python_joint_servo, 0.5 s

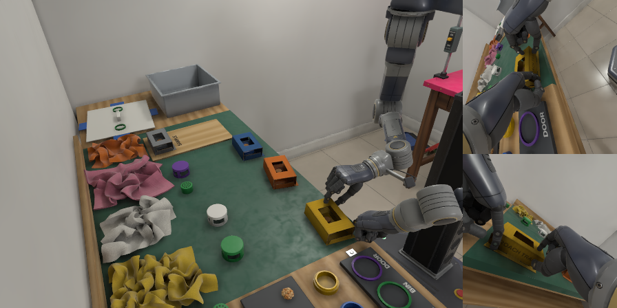R joints -28 -5 -15 93 -72 -60 81, 474 -73 861, 56 -16 -81, 78 -22 58, 12, tips 15 28 124, 15 66 125, 7 44 68, -10 41 61, -21 40 55. L joints 39 42 -74 78 66 -66 -64, 498 83 834, 15 4 -99, -8 100 3, 0, tips 33 -78 95, 29 -111 121, 5 -40 64, -10 -37 59, -22 -38 54. Torso joints 627. Base. Camera 1059 401 1523, -40 -72 -56, -85 52 -6
right.servo_j([-0.489, -0.080, -0.260, 1.626, -1.255, -1.040, 1.415])
right.gripper.move(0.012)
right.move_thumb(0.015, 0.028, 0.124)
right.move_index(0.015, 0.066, 0.125)
right.move_middle(0.007, 0.044, 0.068)
right.move_ring(-0.010, 0.041, 0.061)
right.move_little(-0.021, 0.040, 0.055)
left.servo_j([0.684, 0.737, -1.283, 1.353, 1.160, -1.151, -1.112])
left.gripper.move(0.000)
left.move_thumb(0.033, -0.078, 0.095)
left.move_index(0.029, -0.111, 0.121)
left.move_middle(0.005, -0.040, 0.064)
left.move_ring(-0.010, -0.037, 0.059)
left.move_little(-0.022, -0.038, 0.054)
torso.move(0.627)
base.move(0.000, 0.000, 0.000)

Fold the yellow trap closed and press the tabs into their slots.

right.servo_j([-0.483, -0.074, -0.257, 1.635, -1.206, -1.041, 1.375])
right.gripper.move(0.017)
right.move_thumb(0.015, 0.025, 0.124)
right.move_index(0.015, 0.070, 0.126)
right.move_middle(0.006, 0.044, 0.072)
right.move_ring(-0.010, 0.041, 0.063)
right.move_little(-0.021, 0.040, 0.058)
left.servo_j([0.668, 0.743, -1.299, 1.343, 1.124, -1.148, -1.087])
left.move_thumb(0.033, -0.078, 0.094)
left.move_index(0.029, -0.103, 0.124)
left.move_middle(0.005, -0.041, 0.064)
left.move_ring(-0.010, -0.038, 0.059)
